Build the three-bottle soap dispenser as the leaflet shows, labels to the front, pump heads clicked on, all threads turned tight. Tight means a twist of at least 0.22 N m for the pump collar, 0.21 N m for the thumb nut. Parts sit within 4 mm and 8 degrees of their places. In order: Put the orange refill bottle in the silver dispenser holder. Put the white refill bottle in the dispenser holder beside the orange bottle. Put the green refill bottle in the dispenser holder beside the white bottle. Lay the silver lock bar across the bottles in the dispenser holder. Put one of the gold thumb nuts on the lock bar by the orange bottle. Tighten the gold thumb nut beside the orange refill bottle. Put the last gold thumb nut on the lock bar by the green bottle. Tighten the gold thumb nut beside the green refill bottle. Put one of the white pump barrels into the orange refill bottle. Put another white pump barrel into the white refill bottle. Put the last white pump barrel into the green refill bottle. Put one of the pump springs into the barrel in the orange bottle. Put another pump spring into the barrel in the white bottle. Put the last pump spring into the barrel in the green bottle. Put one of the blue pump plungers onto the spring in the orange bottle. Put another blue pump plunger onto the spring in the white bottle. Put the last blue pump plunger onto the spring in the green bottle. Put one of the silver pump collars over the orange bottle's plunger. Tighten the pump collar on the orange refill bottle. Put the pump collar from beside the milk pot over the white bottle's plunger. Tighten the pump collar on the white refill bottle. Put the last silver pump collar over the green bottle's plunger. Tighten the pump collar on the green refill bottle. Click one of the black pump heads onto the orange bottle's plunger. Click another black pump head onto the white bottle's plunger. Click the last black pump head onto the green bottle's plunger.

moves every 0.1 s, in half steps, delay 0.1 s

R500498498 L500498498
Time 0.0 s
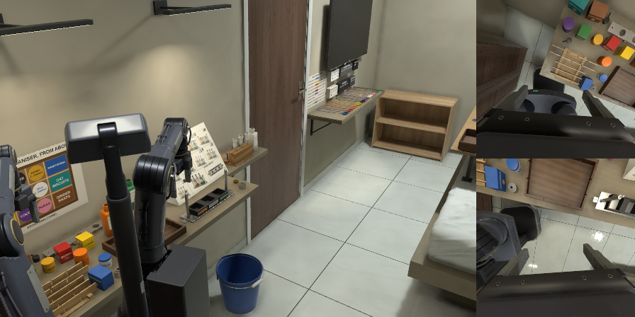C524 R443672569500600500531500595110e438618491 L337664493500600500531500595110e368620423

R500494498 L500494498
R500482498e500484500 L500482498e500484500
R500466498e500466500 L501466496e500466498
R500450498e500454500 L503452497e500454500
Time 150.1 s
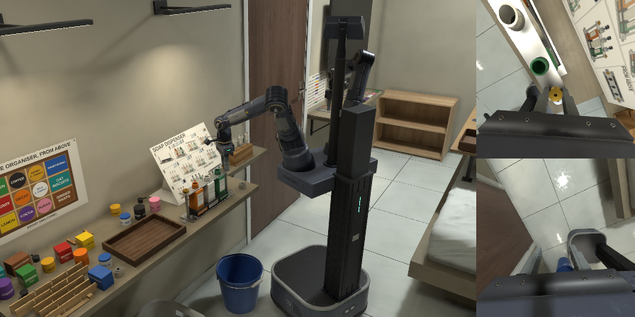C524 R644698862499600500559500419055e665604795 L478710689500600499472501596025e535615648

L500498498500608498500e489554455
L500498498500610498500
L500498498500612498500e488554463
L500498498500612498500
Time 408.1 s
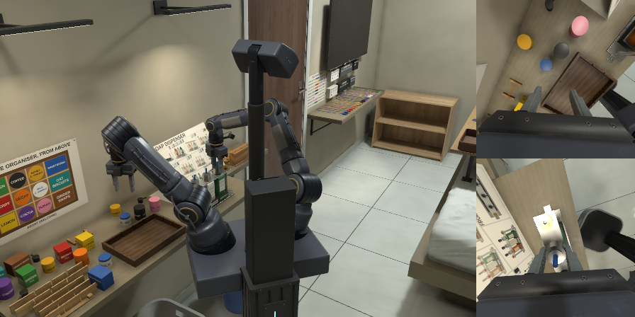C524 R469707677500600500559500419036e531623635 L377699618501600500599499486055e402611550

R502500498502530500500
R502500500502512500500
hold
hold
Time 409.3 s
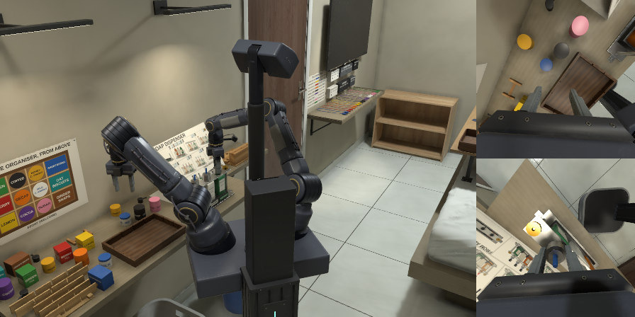C524 R469707676500600500528500404036e529621633 L376699617501600500599499486055e402611549

R502458500 L449520423500478500500
R504426499e513482488 L439524405500474500500
R514412493500500500507 L433526395500472502500
R547430490500496500500 L431528395500470502500e494508470
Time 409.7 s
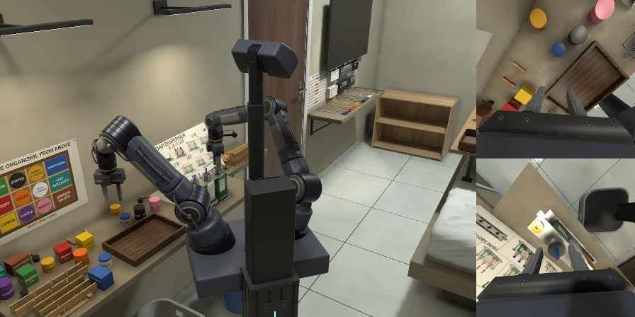C524 R469700677500600501527501404050e531619632 L366703603501600500600499501043e405609544

R581454485500492500500 L431530395500470500500
R613486478500488500500 L433528395500470500500
R628504475498486500500 L431528395500470502500
R637512472498486500500 L429528394500470502500
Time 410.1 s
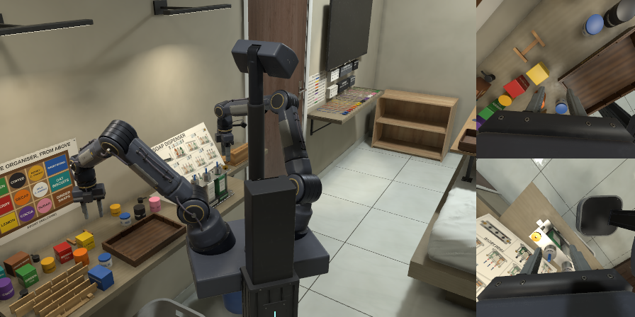C524 R483690674500600501532501405055e543611626 L352709581501600500598499521043e403611539

R635514472498486500500 L429530394498470502500
R633514474500484500500 L430530397498472500500
R635514474500484500500 L431530395500470500500
R635514472500486500500 L429528392500470502500e465548464
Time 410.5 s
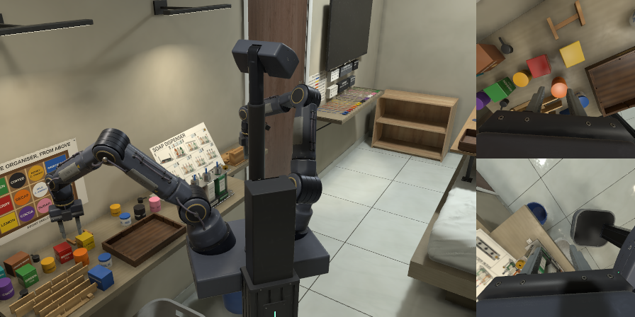C524 R510693669500600500542500409055e562604617 L337716560501600499591499541043e398616534

R633514472498486500500 L431528395500470502500
R626514474498486498500 L432528399500472502500
R620512477500486498500 L430530397500472502500
R590508483500490500500 L435526402500472502500
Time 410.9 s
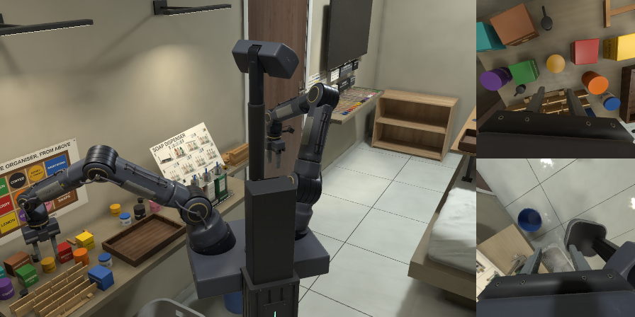C524 R537696664500600500551500414055e574601605 L322722539501600500580499560043e390627527

R562506487498494500500 L440524409498474502500
R532504495 L455518433498480502500
L472512459500488502500
L488504481
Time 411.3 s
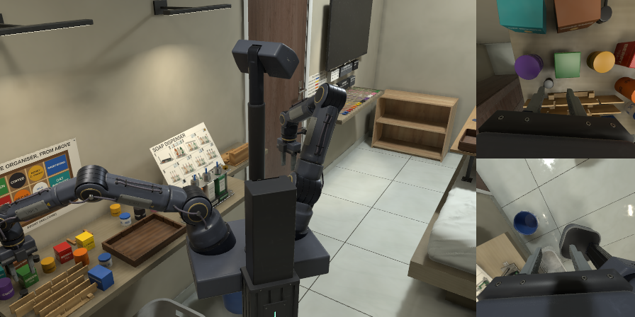C524 R550698661500600500556500417055e578600599 L310727521501600499568500573043e383641523

hold
L502498500500500500500
hold
hold
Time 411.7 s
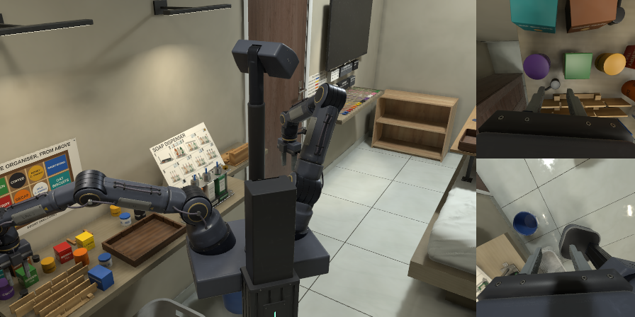C524 R551698661500600500556500417055e578600599 L309728518501600500567500574043e382644522

hold
L502496498
L502504498500504500500
L502520498500508502500
L502540498500514502500
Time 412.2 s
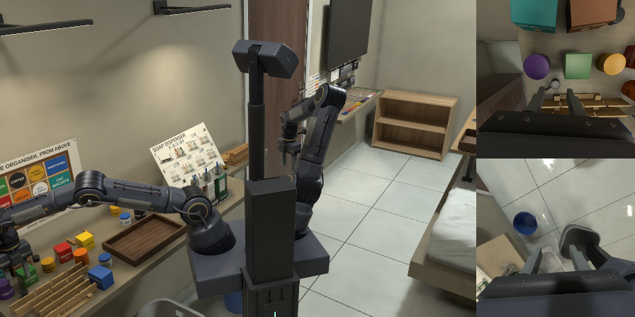C524 R551698661500600500556500417055e578600599 L309728518501600500567500574043e382644522

L503554497500516502500
L505556497502514500500
L504550499502508500500
L502532498500502502460
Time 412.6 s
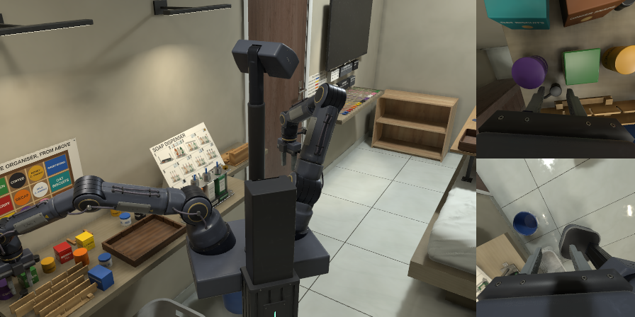C524 R551698661500600500556500417055e578600599 L309739518500600500574500567043e381649521

L502514498500500502460
L502500500500500500460
L502498500500500500500
hold
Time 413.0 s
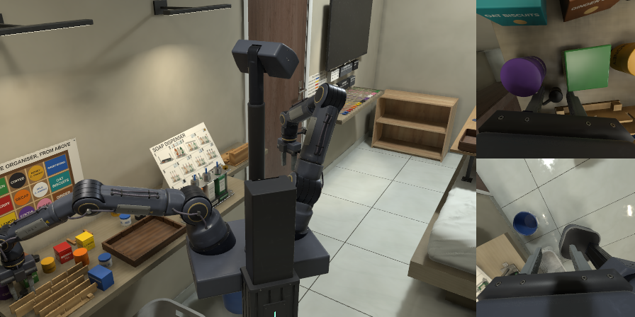C524 R551698661500600500556500417055e578600599 L309743518500600500575500566043e380651521

hold
hold
L502496498500500500464
hold
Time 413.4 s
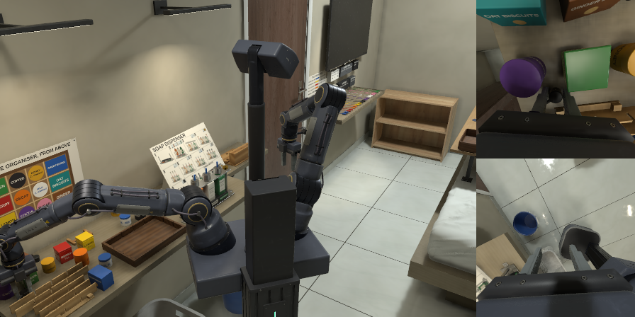C524 R551698661500600500556500417055e578600599 L309743518500600500575500566026e380651521

hold
L502488500
L502470500
L507448504
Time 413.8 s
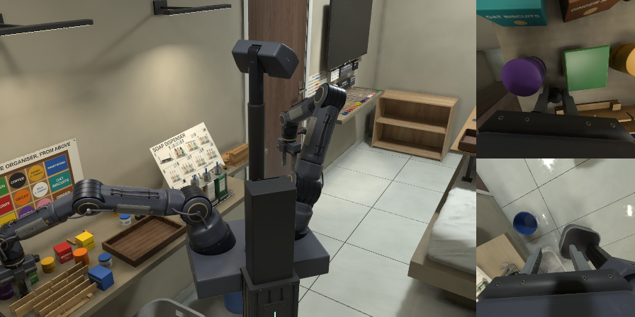C524 R551698661500600500556500417055e578600599 L309742518500600499575500566025e380651521

L518428512500496500500e523448497
L540424533500492500500
L567438558500486500500
L587454578500482500500
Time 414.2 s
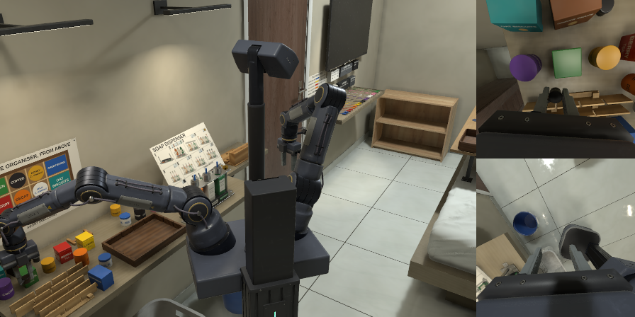C524 R551698661500600500556500417055e578600599 L314729523499600499573501569025e384640521

L596464584500480498500
L596468584502480498500
L598468587502480498500
L598468585500480500500
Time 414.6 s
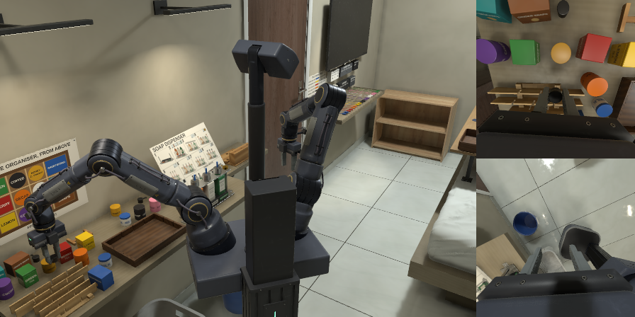C524 R551698661500600500556499417055e578600599 L333722540499600500562501578025e395621528

L598468587500480500500
L598468587500480498500
L598468587502480498500
L594468584502482498500
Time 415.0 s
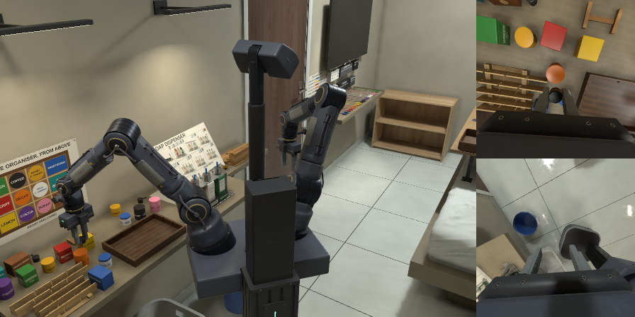C524 R551698661500600500556499417055e578600599 L352715558499600499550501586025e408608536

L594468584500480498500
L596466586500480498500
L598468585500480500500
L598468585500480500500
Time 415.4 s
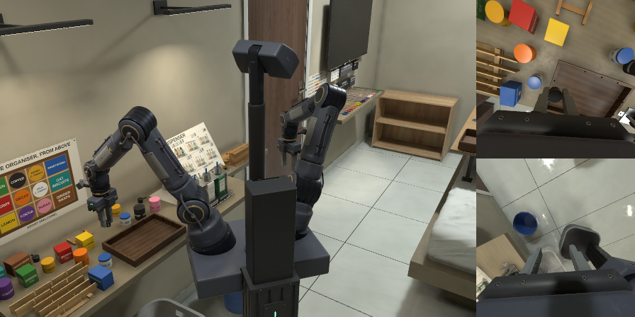C524 R551698661500600500556499417055e578600599 L371709575500600499538501593025e419601541

L596468584500480498500
L594468584502480498500
L594470586502480498500
L596468586500480500500
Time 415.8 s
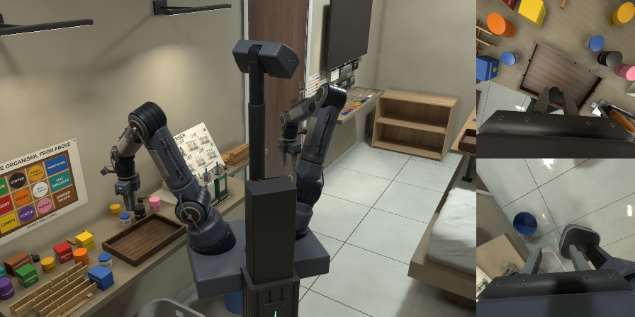C524 R551698661500600499556499417055e578600599 L391703593499600500524501597025e427597542

L594468584500480500500
L596468586502480500500e458516513
L596470584502480498500e441524526
L592470584500480498500
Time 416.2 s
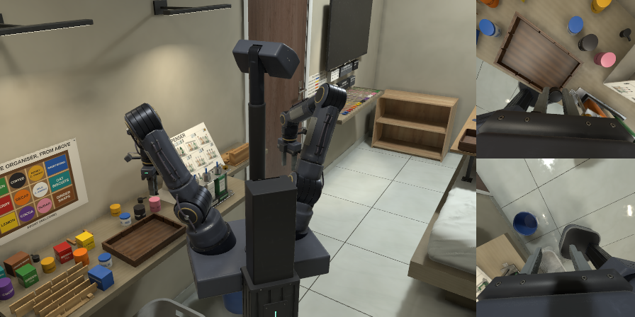C524 R551698661500600500556500417055e578600599 L410697611499600499511501599025e423599543

L598468587500480498500
L594468586500480498500
L594468584502478500500
R501498496 L593474582502480500500
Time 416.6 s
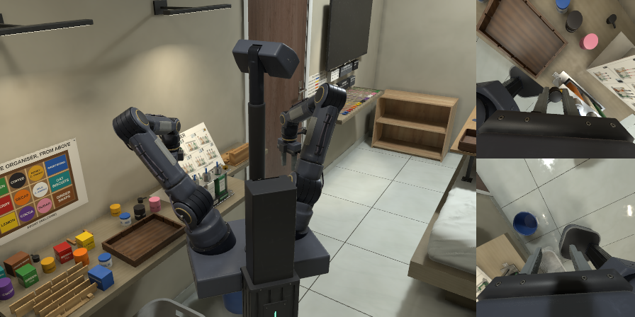C524 R551698661500600499556500417055e578600599 L429690629500600499497501600025e410606556

L591482579502482500500
L567500558500486498500e500530586
L538522531e496524554
L514528509502496500500e494516525
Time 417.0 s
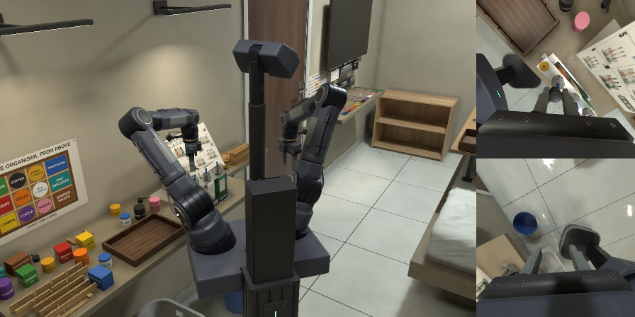C524 R551698661500600499556500417055e578600599 L446688643500600499485501599025e408611576

L502516498e498506510
Le500502502
hold
hold
hold
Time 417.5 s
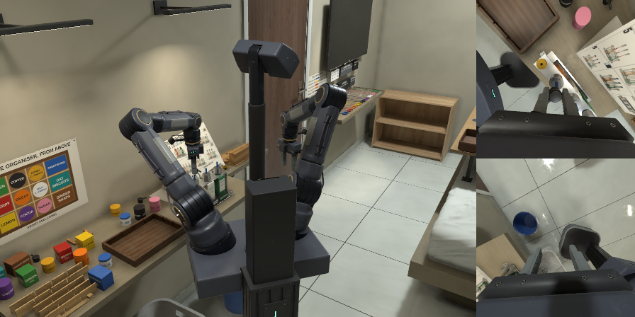C524 R551698661500600499556500417055e578600599 L446692644499600500484500599025e408613579

hold
L497500497
hold
hold
L500498498
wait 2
L498502500
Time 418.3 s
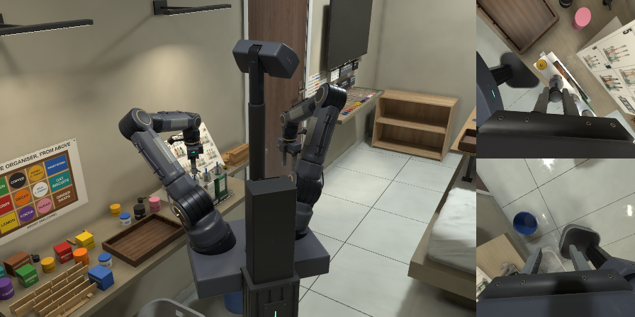C524 R551698661500600499556500417055e578600599 L446692644499600500484500599025e408613578

L496506501500498500500
L496510501
L498512500
L500512498
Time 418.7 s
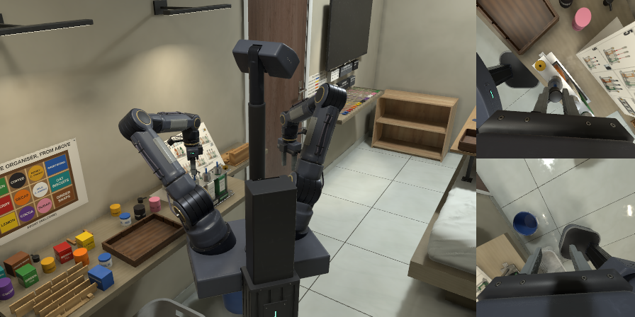C524 R551698661500600499556500417055e578600599 L445693644500600500483500599025e407614579

L501512496
L501512496
L500498498
L498496498
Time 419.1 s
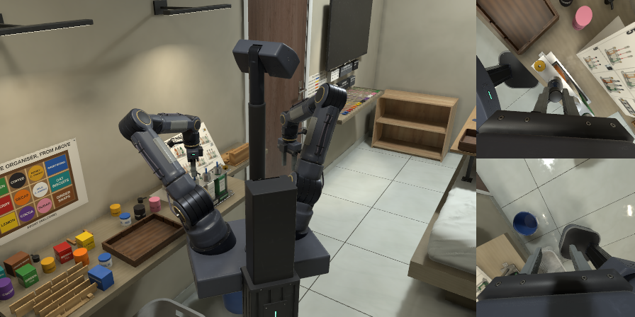C524 R551698661500600499556500417055e578600599 L445695644500600500483500599025e407614580

hold
hold
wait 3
L500502498
L500506498
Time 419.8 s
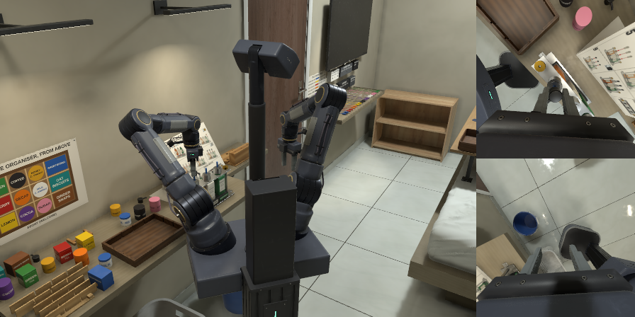C524 R551698661500600499556500417055e578600599 L445695644499600500483500599025e407614579

L500510498
L501514496
L499518496
L499520496
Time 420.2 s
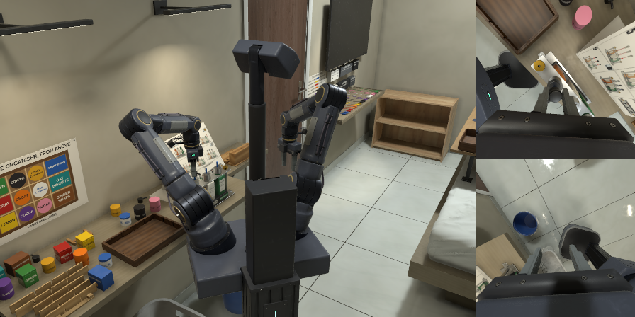C524 R551698661500600499556500417055e578600599 L445695644500600500483500599025e407614580

hold
L499512496
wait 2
L499508496498500500514
L499500496
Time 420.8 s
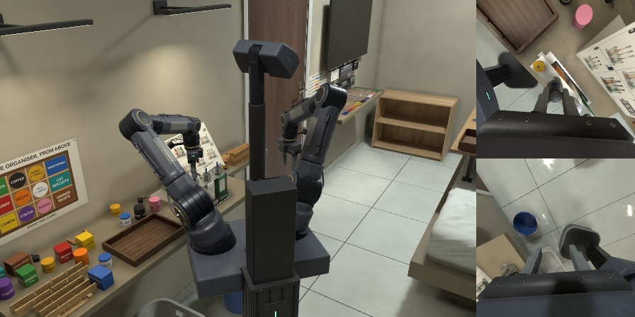C524 R551698661500600499556500417055e578600599 L445696644500600500483500599025e407615580

L499484496
L497464497500502500518
L489440502500510500500
L476432507500524500500e497496485
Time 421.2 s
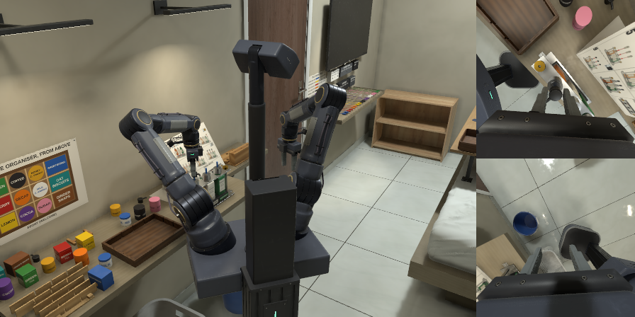C524 R551698661500600499556500417055e578600599 L445693644500600500484500599037e408614579

L451460518500548500500e480514498
L424496529500572500500e465532509
L404518536498590500500e457544517
L399524539498596500500e455552521
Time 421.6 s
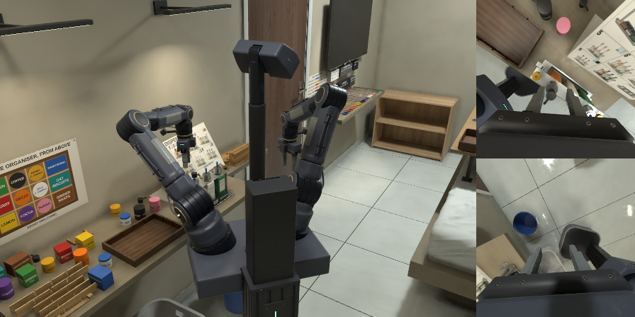C524 R551698661500600500556500417055e578600599 L436685648500600500515500599043e404615577

L397524539500600502500e456554521
L400522538500598502500e462554523
L397522539500600502500e466558523
L399524539500598502500e472558527
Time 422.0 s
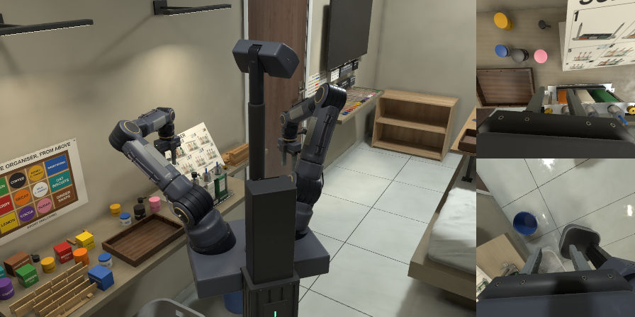C524 R551698661500600499556500417055e578600599 L415690656499600499575501566043e396626581

L399524539502600502500e476556527
L399522539502598502500e481554531
L399522539502600502500e486556534
L404524538502594502500e494554538
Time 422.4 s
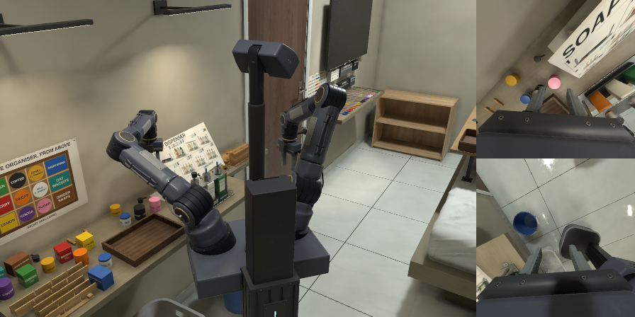C524 R551698661500600500556500417055e578600599 L394695665498600500600502503043e390638586

L421534532502578502500e499548534
L440550524501562504500e498544528
L466570515502538502500e492546517
L486584507502516502500e487546505
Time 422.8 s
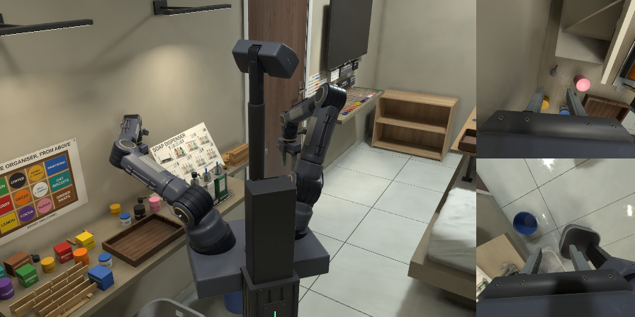C524 R551698661500600500556500417055e578600599 L377702671498600501586502449043e389648593

L500592500
L502590498
L502572498500500500500
L502552498
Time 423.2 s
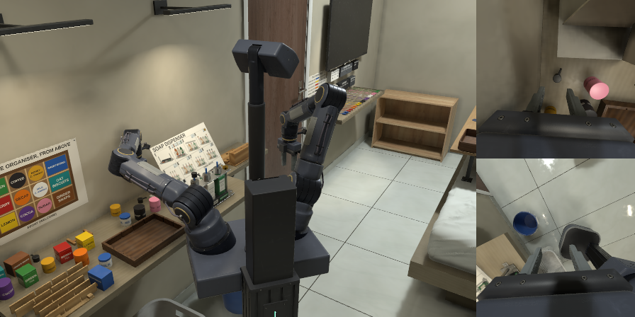C524 R551698661500600500556500417055e578600599 L375721672497600502582503443043e386656594

L502526498
L502508498
hold
hold
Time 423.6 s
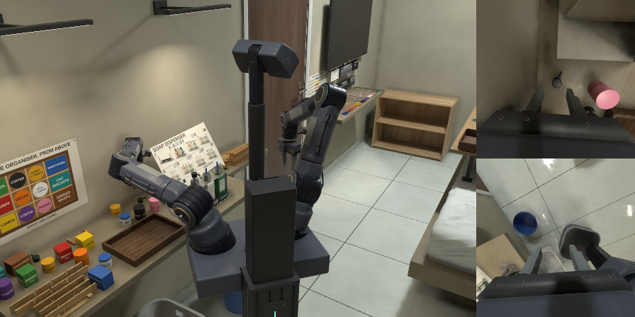C524 R551698661500600499556500417055e578600599 L375728672497600502582503443043e386660594

hold
hold
L502496498
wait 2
L502498498
hold
L502502498
L500516498
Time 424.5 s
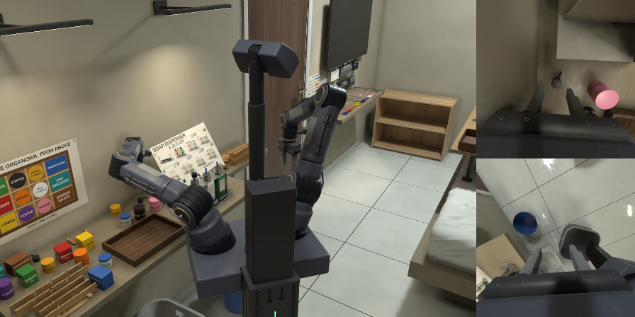C524 R551698661500600499556500417055e578600599 L375728672497600502582503443043e386659594

L500532498
L501548496e496530501
L501558496e496536501
L501554496e496534499
